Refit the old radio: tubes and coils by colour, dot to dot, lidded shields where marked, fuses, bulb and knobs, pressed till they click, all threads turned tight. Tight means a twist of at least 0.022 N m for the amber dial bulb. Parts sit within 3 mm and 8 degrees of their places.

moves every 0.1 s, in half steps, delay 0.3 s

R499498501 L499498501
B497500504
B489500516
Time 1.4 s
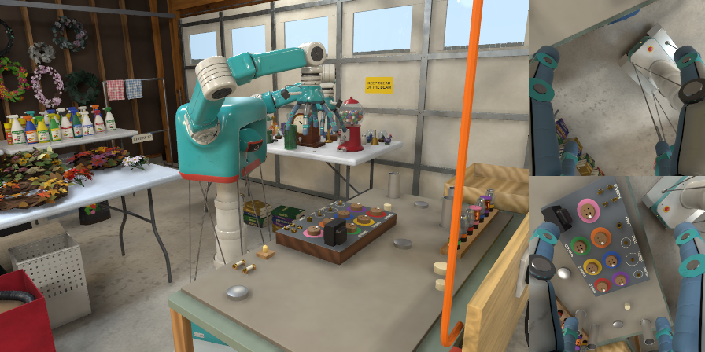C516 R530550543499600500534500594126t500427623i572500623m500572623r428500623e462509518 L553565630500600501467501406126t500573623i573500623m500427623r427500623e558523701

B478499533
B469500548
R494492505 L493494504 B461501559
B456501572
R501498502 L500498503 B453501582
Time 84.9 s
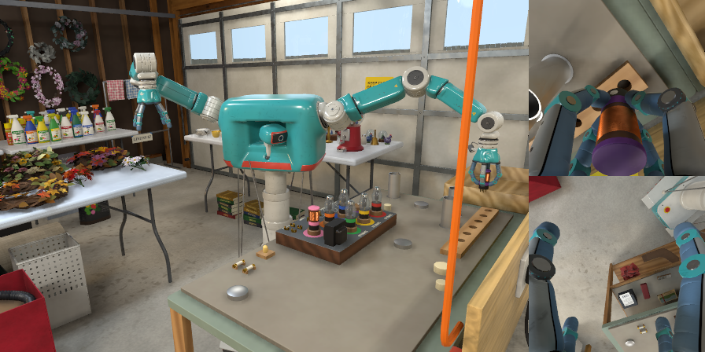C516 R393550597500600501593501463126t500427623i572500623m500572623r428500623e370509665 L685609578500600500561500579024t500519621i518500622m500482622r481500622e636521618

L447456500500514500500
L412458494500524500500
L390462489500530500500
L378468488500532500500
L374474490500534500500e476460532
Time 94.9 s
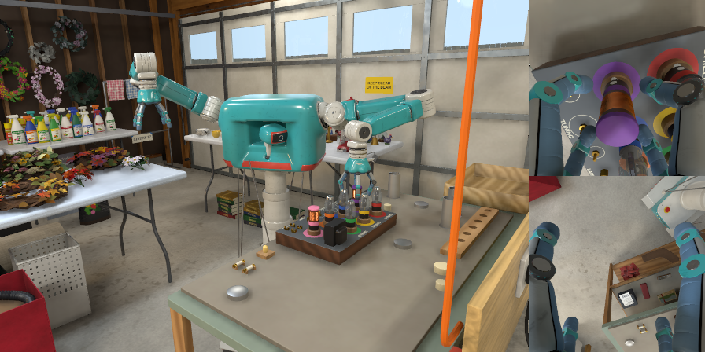C516 R393550597500600501593501463126t500427623i572500623m500572623r428500623e370509665 L571608568501600500598499482064t500538623i539500623m500460623r462500623e634538600

L610488473500502500500e478420565
L622512469e487456542
L624518470500502500500e496480524
L623520472
L620520472
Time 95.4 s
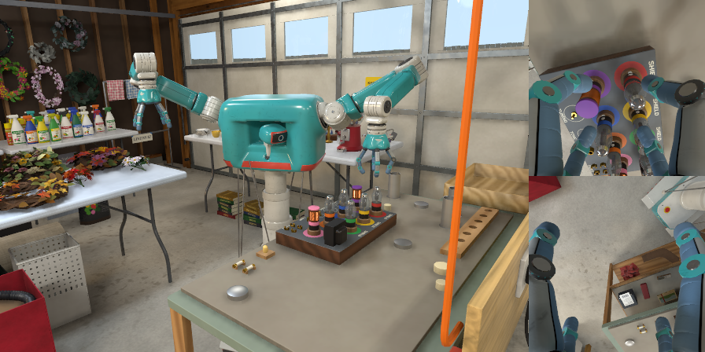C516 R392550597500600501593501463126t500427623i572500623m500572623r428500623e370509665 L589591563500600500598500482066t500539623i539500623m500460623r461500623e629511617

L620520472501502498500
L620522472
L613524475500502500500
L599524478
L569526484498502499500
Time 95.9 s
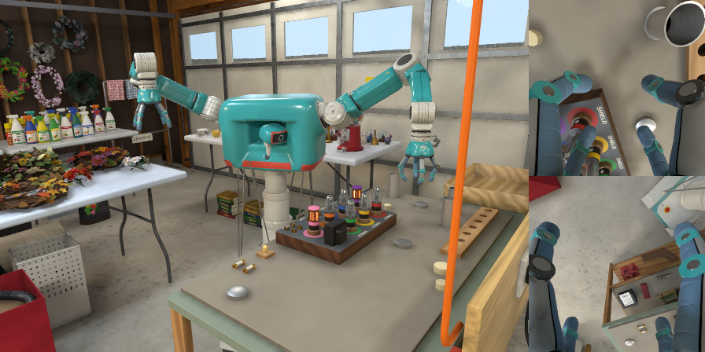C516 R393550597500600501593501463126t500427623i572500623m500572623r428500623e370509665 L621597555500600501598500481066t500539623i539500623m500460623r461500623e630510619

L539526492
L516514498
hold
L500498500
hold
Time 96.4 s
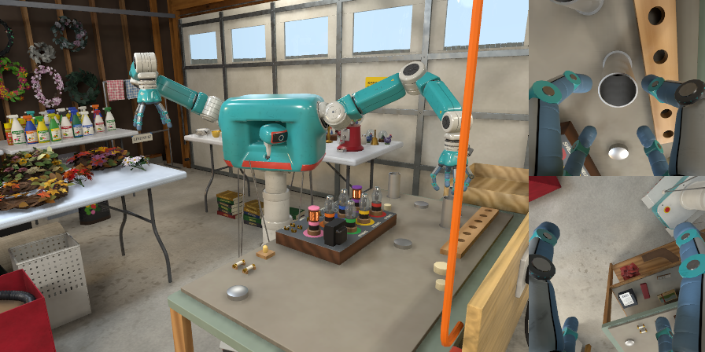C516 R393550597500600501593501463126t500427623i572500623m500572623r428500623e370509665 L643604550500600500598501480066t500539623i539500623m500460623r461500623e633518614

hold
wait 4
L499508502t500495500i495500500m500505500r505500500
L499522502
L499540502t500495500i495500500r505500500
L501548503t500495500i495500500m500505500r505500500
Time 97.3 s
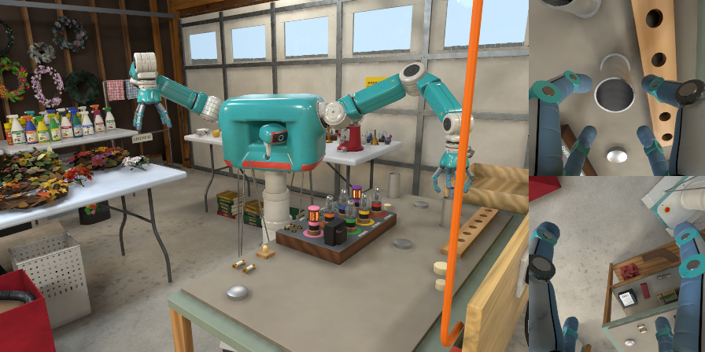C516 R393550597500600501593501463126t500427623i572500623m500572623r428500623e370509665 L644605550500600500598500480066t500539623i539500623m500460623r461500623e633519614

L499542504t500495500i495500500r505500500
L501530503t500495500i495500500m500504500r505500500
L501514503t500495500i495500500m500504500r505500500
Lt500495500i495500500m500504500r504500500
Lt500495500i495500500m500504500r504500500
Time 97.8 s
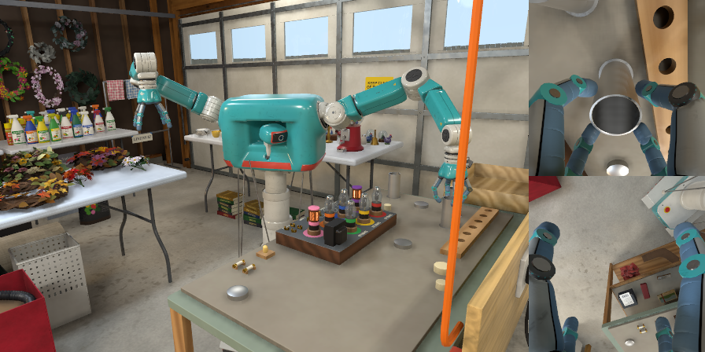C516 R393550597500600501593501463126t500427623i572500623m500572623r428500623e370509665 L644615550500600500598500480051t500532623i532500623m500467623r467500623e634523611

Lt500500499i501500500m500501500r499500500
L500496500t500493497i491500497m500509497r509500497
L497480501t500487494i481500492m500518493r519500492
L492458497t500482492i475500488m500525489r525500488
L471432493t500483493m500524490r524500490
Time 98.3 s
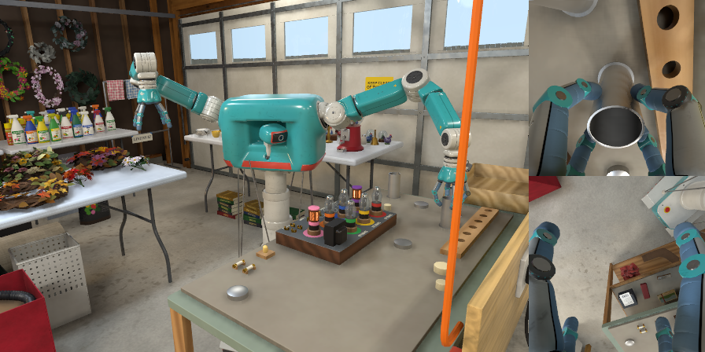C516 R393550597500600501593501463126t500427623i572500623m500572623r428500623e370509665 L644617550500600500598500480044t500527624i528500624m500470623r471500623e634524611

L445418485i476500489m500523490r523500490
L419418477
L402428470
L391438468
L390448467502500501500
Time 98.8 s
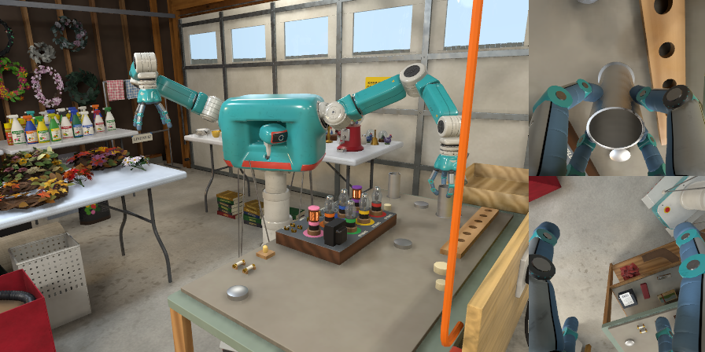C516 R393550597500600501593501463126t500427623i572500623m500572623r428500623e370509665 L637605548500600500598500480040t500525622i527500622m500472622r473500622e633519613

L393454469
L402462470
L417470476
L428476478e487546451
L417474476e473544436
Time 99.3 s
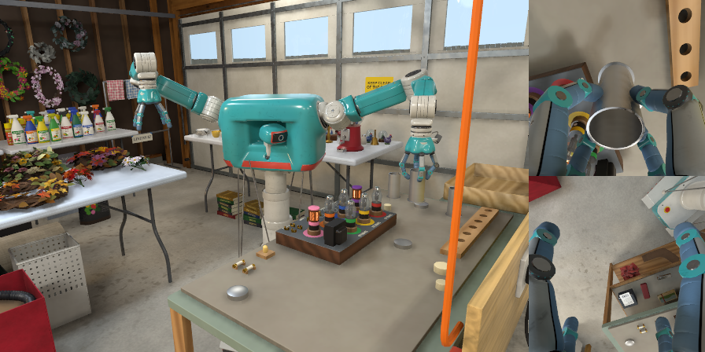C516 R393550597500600501593501463126t500427623i572500623m500572623r428500623e370509665 L609589540500600501598500479040t500525622i527500622m500472622r473500622e633525607

L399470471
L387468467
L382470464e426532412
L385476466e423508424
L395486470e426494438
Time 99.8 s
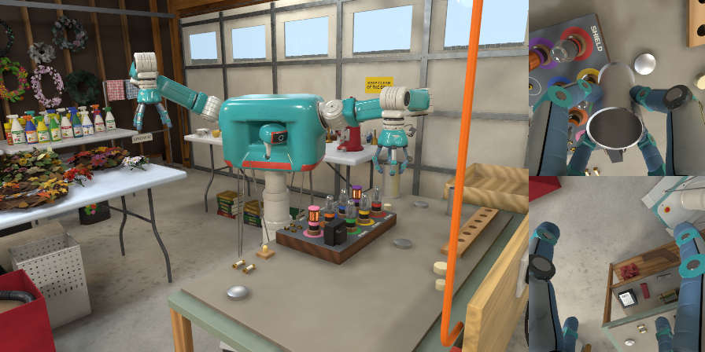C516 R393550597500600501593501463126t500427623i572500623m500572623r428500623e370509665 L586582532501600501598500479040t500525622i527500622m500472622r473500622e627539590

L427502480501500503500e447496460
L459516489
L485512497
hold
L502498501
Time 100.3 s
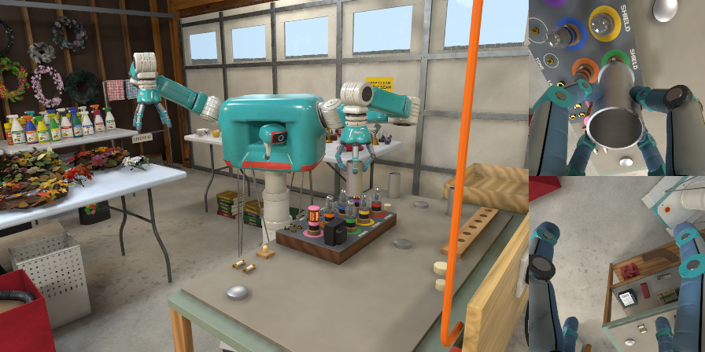C516 R392550597500600501593501463126t500427623i572500623m500572623r428500623e370509665 L558578524501600501598500479040t500525622i527500622m500472622r473500622e609542572

hold
hold
hold
hold
L502496504
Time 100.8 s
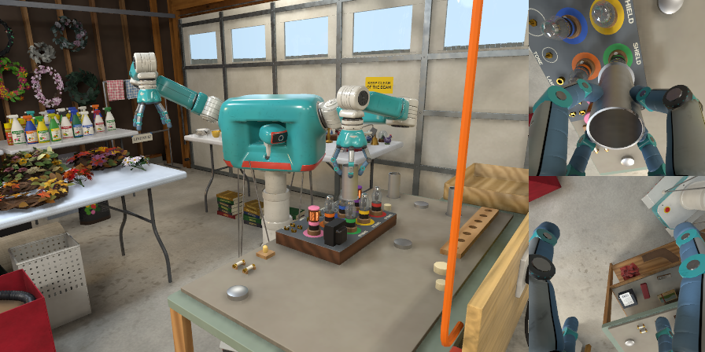C516 R393550597500600501593501463126t500427623i572500623m500572623r428500623e370509665 L556580523500600501598500479040t500525622i527500622m500472622r473500622e608543571

hold
hold
hold
L504516501
L507538500497498501500
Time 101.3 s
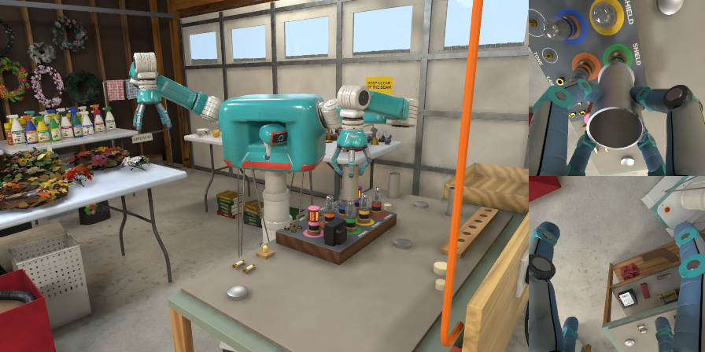C516 R393550597500600501593501463126t500427623i572500623m500572623r428500623e370509665 L556580523500600501598500479040t500525622i527500622m500472622r473500622e608543571

L506564502
L503578502
L501570503
L501550503
L502526501
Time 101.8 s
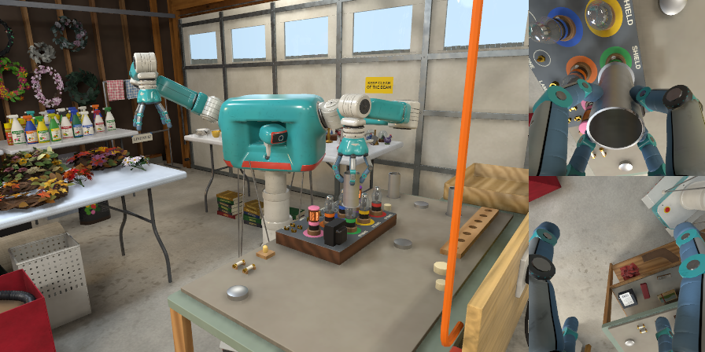C516 R393550597500600501593501463126t500427623i572500623m500572623r428500623e370509665 L557588523499600500598500480040t500525622i527500622m500472622r473500622e610546572

hold
hold
hold
L499500502
L498506503
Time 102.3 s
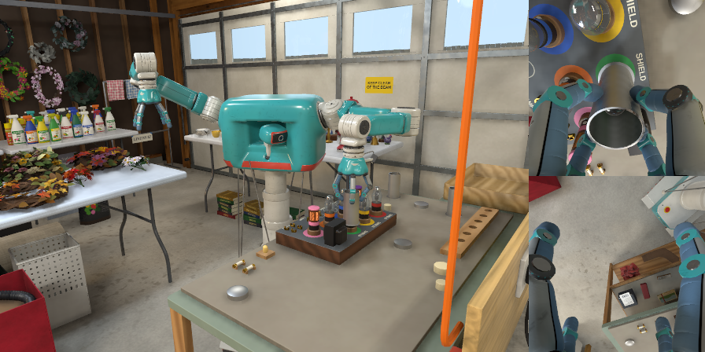C516 R393550597500600501593501463126t500427623i572500623m500572623r428500623e370509665 L557600523499600500598501480040t500525622i527500622m500472622r473500622e611551573

L498514503
L499518502
L499518502
L502516501
L501512503
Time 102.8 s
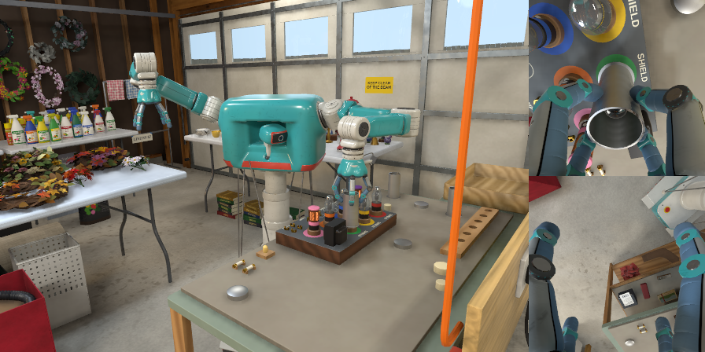C516 R392550597500600501593501463126t500427623i572500623m500572623r428500623e370509665 L557601524499600500598501480040t500525622i527500622m500472622r473500622e611552573

L501508503
hold
hold
Lt500492497i488500496m500512496r512500496
Lt500501500i499500500m500501500r501500500
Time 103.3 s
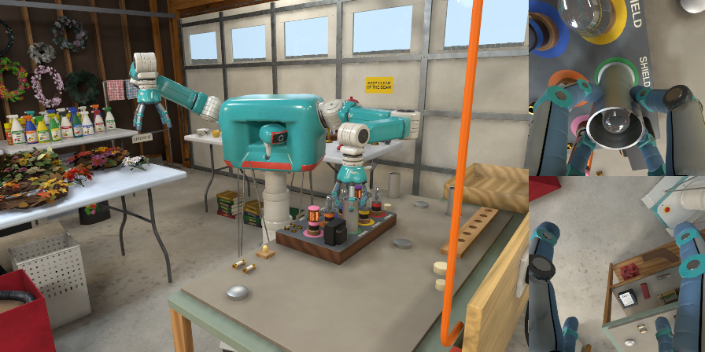C516 R393550597500600501593501463126t500427623i572500623m500572623r428500623e370509665 L557606524499600500598501480040t500525622i527500622m500472622r473500622e611553573

L502498501t500501500i501500500m500499500r499500500
L502494501t500502500i502500500m500498500r498500500
L500482500t500503500i503500500m500497500r497500500
L500462500t500509500i508500500m500492500r492500500
L501428503t500511500i510500500m500491500r490500500
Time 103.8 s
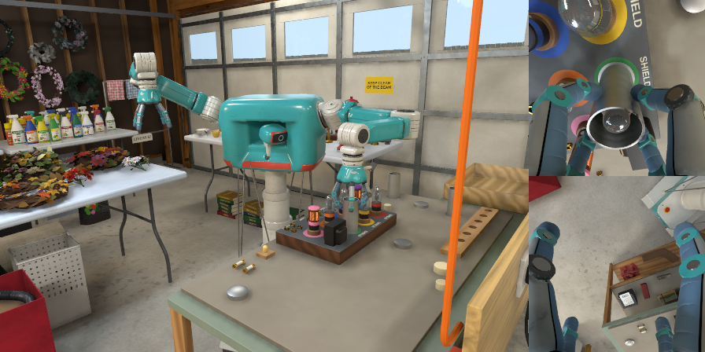C516 R392550597500600501593501463126t500427623i572500623m500572623r428500623e370509665 L557606524499600500598501480043t500527623i528500623m500471623r472500623e611553573

L506402506
L528396516
L558410529
L586450544
L604492553
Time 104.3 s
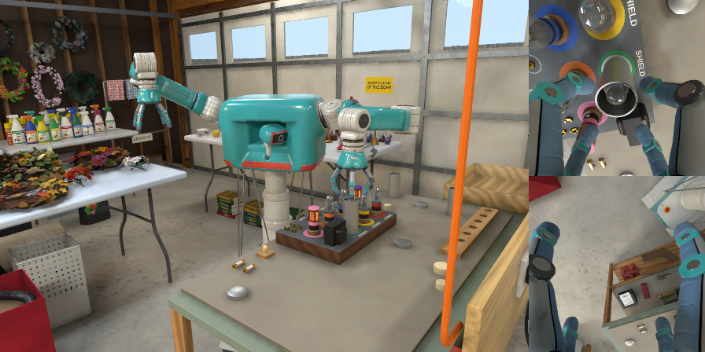C516 R392550597500600501593501463126t500427623i572500623m500572623r428500623e370509665 L557593524499600500598501480063t500538623i537500623m500462623r462500623e611548573

L612514556
L612520556500502500500
L612522556
L612522556
L612520556499500497500
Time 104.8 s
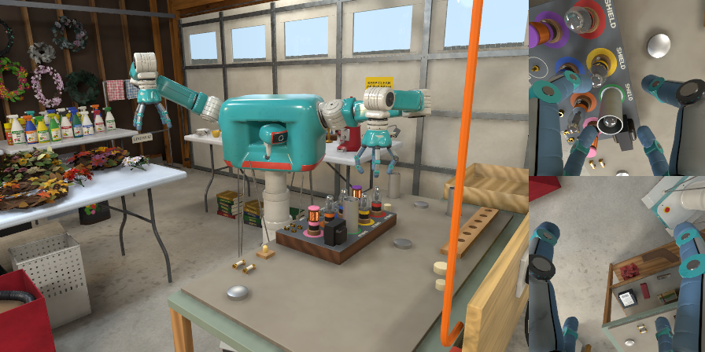C516 R393550597500600501593501463126t500427623i572500623m500572623r428500623e370509665 L580583535499600500598501480066t500539623i539500623m500461623r461500623e627537590

L613520554
L615522555e495448572
L614522557
L612522556
L612522556501500498500
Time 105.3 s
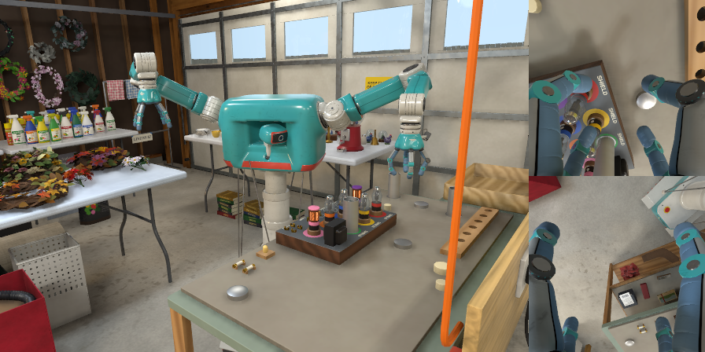C516 R393550597500600501593501463126t500427623i572500623m500572623r428500623e370509665 L610590550500600500598500480066t500539623i539500623m500461623r461500623e633517616

L613522554
L613522554
L607524552
L591526547
L563528532
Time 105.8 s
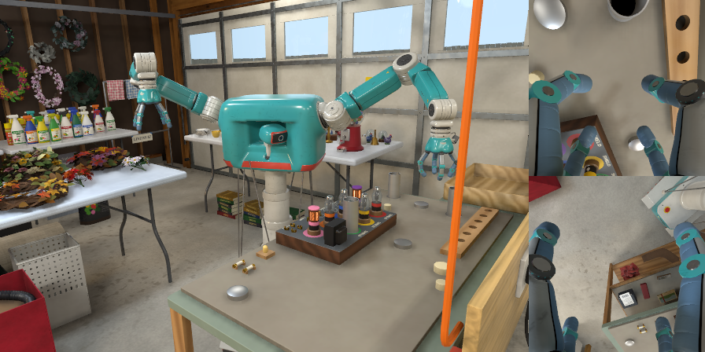C516 R392550597500600501593501463126t500427623i572500623m500572623r428500623e370509665 L640596565500600500598500480066t500539623i539500623m500461623r461500623e631509629

L537526517501500498500
L514516507
L505504503
hold
hold
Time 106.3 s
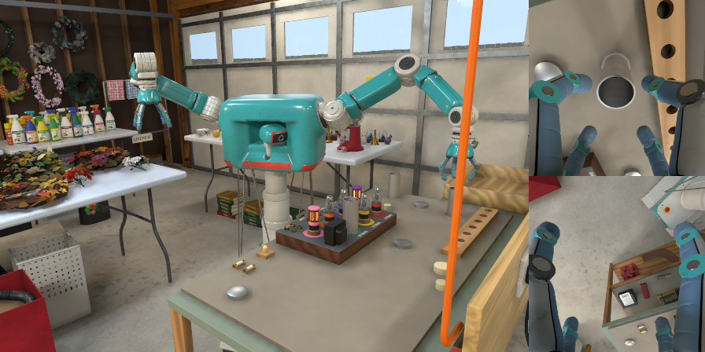C516 R393550597500600501593501463126t500427623i572500623m500572623r428500623e370509665 L660604575500600500598500480066t500539623i539500623m500461623r461500623e632511629

hold
hold
L498498499
hold
L497498501
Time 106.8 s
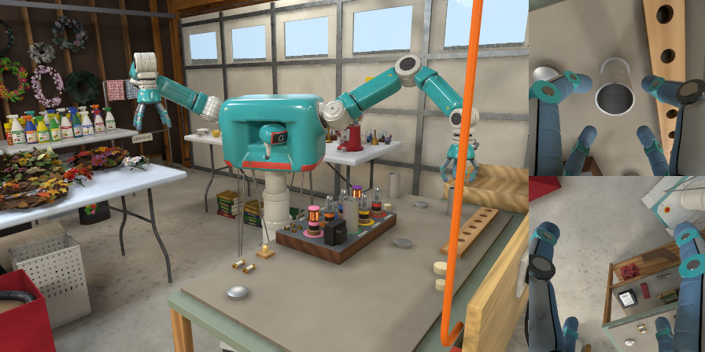C516 R393550597500600501593501463126t500427623i572500623m500572623r428500623e370509665 L661605575500600500598500480066t500539623i539500623m500461623r461500623e633512629

hold
hold
hold
L498510499t500496500i495500500m500504500r504500500
L496524499
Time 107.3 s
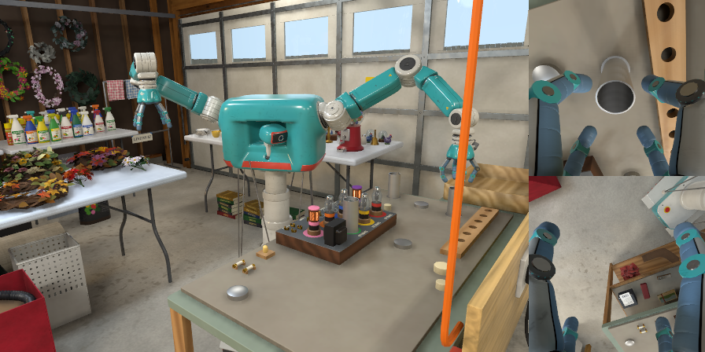C516 R393550597500600501593501463126t500427623i572500623m500572623r428500623e370509665 L661605575500600500598500480066t500539623i539500623m500461623r461500623e633512629

L496542499t500496500i495500500m500504500r504500500
L499550502t500496500i495500500m500504500r504500500
L499546502t500496500i495500500m500504500r504500500
L500532500t500496500i495500500m500504500r504500500
L500516500t500496500i495500500m500504500r504500500
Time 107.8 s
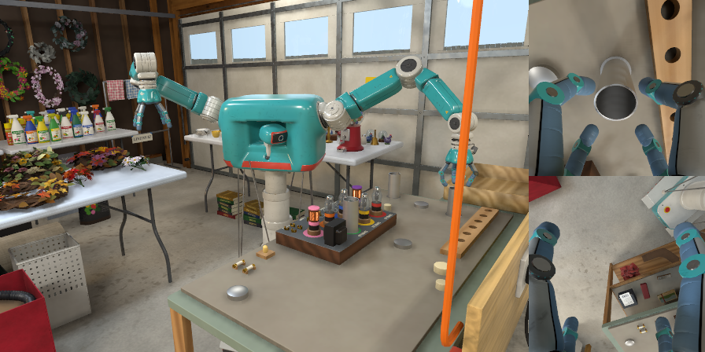C516 R393550597500600501593501463126t500427623i572500623m500572623r428500623e370509665 L660610575500600500598500480059t500536623i535500623m500464623r464500623e633513627

Lt500496500i496500500m500504500r504500500
Lt500496500i496500500m500504500r504500500
Lt500496500i495500500m500504500r504500500
L500494500t500496500i501500500m500504500r499500500
L499476502t500495499i491500497m500508498r508500498e501494517
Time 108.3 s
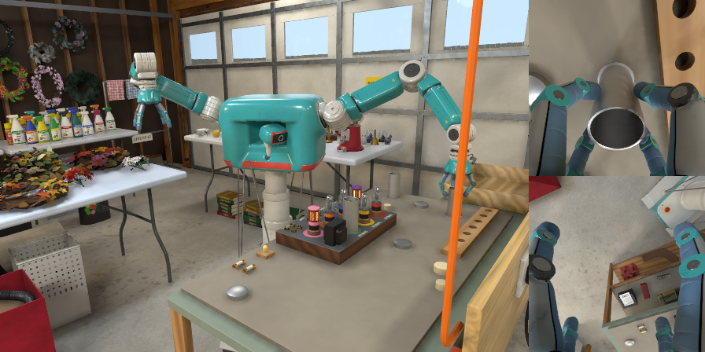C516 R393550597500600501593501463126t500427623i572500623m500572623r428500623e370509665 L660618575500600500598500480047t500530623i529500623m500469623r469500623e634516623

L497452501t500489495i482500492m500517493r518500493
L482422495t500484492i475500488m500524489r525500489
L463400487i476500489
L435398475t500485494r523500490
L410410466
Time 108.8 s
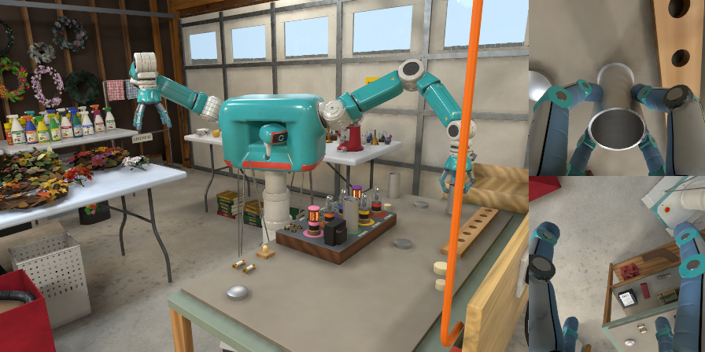C516 R393550597500600501593501463126t500427623i572500623m500572623r428500623e370509665 L660613575500600500598500480041t500527623i526500623m500472623r472500623e634515626

L393430459
L385444456e497496491
L383458455
L388470456
L405480463
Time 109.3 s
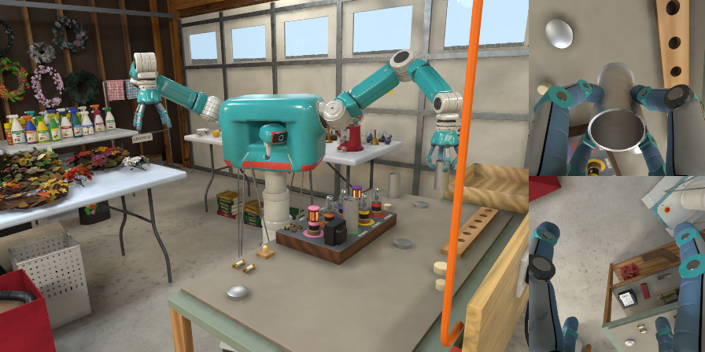C516 R393550597500600501593501463126t500427623i572500623m500572623r428500623e370509665 L640590567501600500598499480040t500526622i526500622m500473622r472500622e629506632

L422484469
L416486468
L399486461
L383486455
L380486453501500503500
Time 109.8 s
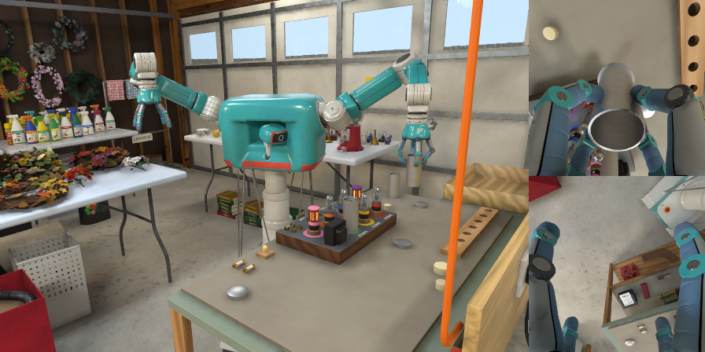C516 R392550597500600501593501463126t500427623i572500623m500572623r428500623e370509665 L613582556501600500598499480040t500526622i526500622m500473622r472500622e631509624

L380486453e480614376
L389492457
L415500469
L447508482
L477506492
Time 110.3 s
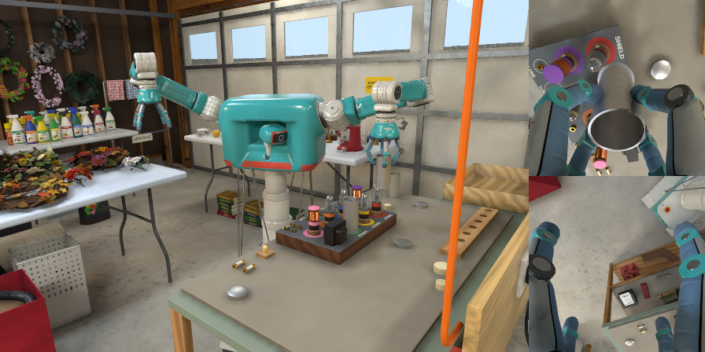C516 R393550597499600501593501463126t500427623i572500623m500572623r428500623e370509665 L583579544500600501598500480040t500526622i526500622m500473622r472500622e631532598

hold
hold
hold
hold
hold
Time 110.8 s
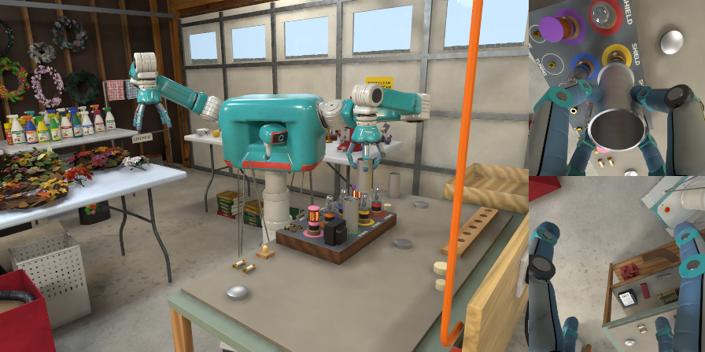C516 R393550597500600501593501463126t500427623i572500623m500572623r428500623e370509665 L570580539501600500598499480040t500526622i526500622m500473622r472500622e624542585

L502498504
hold
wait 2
L505516503497500501500
L507538504494500501500
L505562503
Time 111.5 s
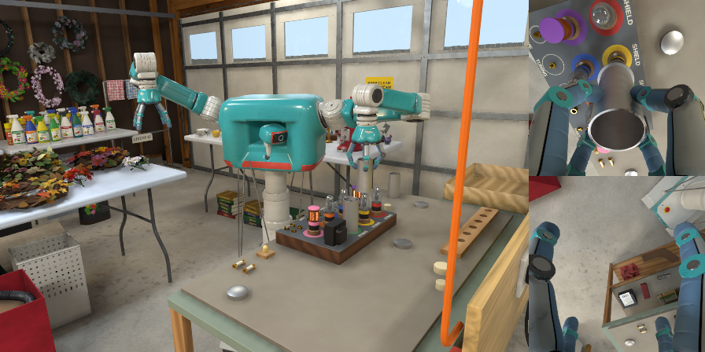C516 R393550597500600501593501463126t500427623i572500623m500572623r428500623e370509665 L570580539500600500598500479040t500526622i526500622m500473622r472500622e624541586

L502578501i478500490
L500572500
L502552501
L501524503
L501506503
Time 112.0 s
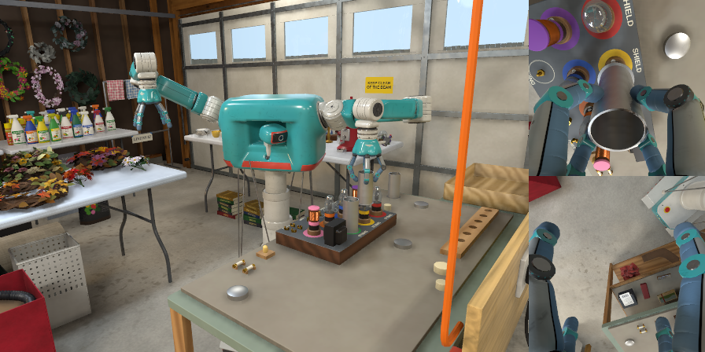C516 R393550597500600501593501463126t500427623i572500623m500572623r428500623e370509665 L571593540500600498598500479040t500526622i526500622m500473622r472500622e626544588

hold
hold
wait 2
L500494500
hold
hold
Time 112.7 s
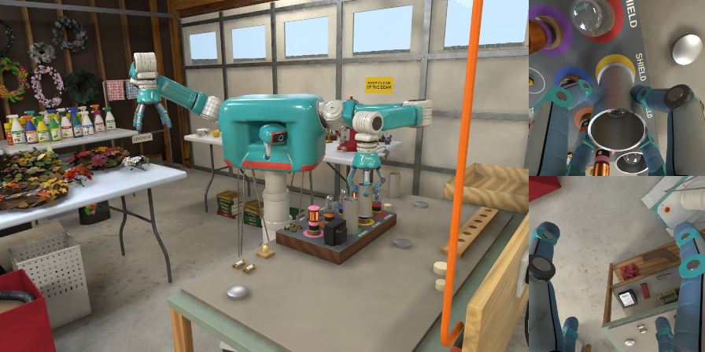C516 R393550597500600501593501463126t500427623i572500623m500572623r428500623e370509665 L571600540500600498598500479040t500526622i526500622m500473622r472500622e627547588

hold
L499504502
L499510502
L499516502
L499520502
L501520503
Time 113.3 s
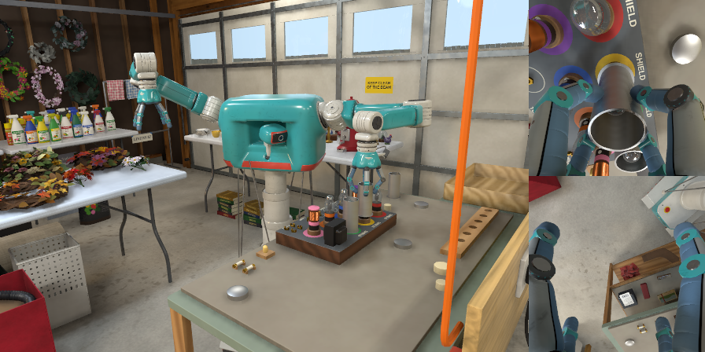C516 R393550597500600501593501463126t500427623i572500623m500572623r428500623e370509665 L571600540500600498598500479040t500526622i526500622m500473622r472500622e626547588

L501516503
L502512501
L500508500
hold
L501500503
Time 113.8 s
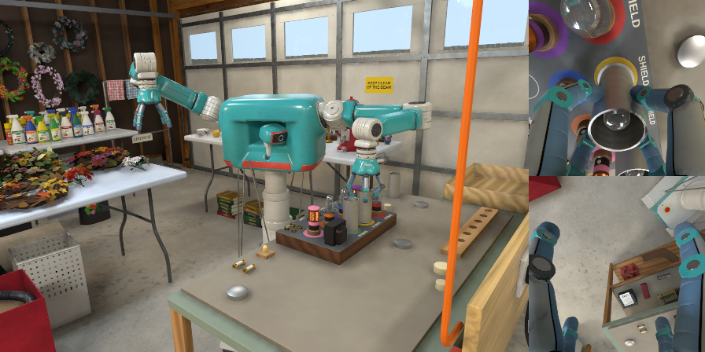C516 R393550597500600501593501463126t500427623i572500623m500572623r428500623e370509665 L571606540500600498598500479040t500526622i526500622m500473622r472500622e626549588

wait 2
Lt500492497i488500496m500512496r512500496
L502498501t500501500i499500500m500501500r501500500
Lt500502500i501500500m500499500r499500500
L502494501t500502500i502500500m500498500r498500500
L502480501t500503500i503500500m500497500r497500500
L502460501t500508500i509500500m500492500r492500500
